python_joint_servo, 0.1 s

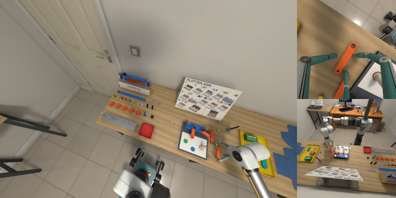R joints 105 84 -83 123 95 -97 -59, 498 -436 828, 0 0 -100, -15 99 0, 63, tips 0 -38 199, 33 19 199, -33 19 199. Torso joints 183. Base. Camera 234 21 1683, 44 24 -87, 47 -88 -1
arm.servo_j([1.838, 1.458, -1.457, 2.147, 1.657, -1.699, -1.024])
arm.gripper.move(0.063)
arm.move_thumb(0.000, -0.038, 0.199)
arm.move_index(0.033, 0.019, 0.199)
arm.move_middle(-0.033, 0.019, 0.199)
torso.move(0.183)
base.move(0.000, 0.000, 0.000)

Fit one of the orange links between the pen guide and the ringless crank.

arm.servo_j([1.810, 1.464, -1.471, 2.152, 1.631, -1.664, -1.032])
arm.move_index(0.032, 0.018, 0.199)
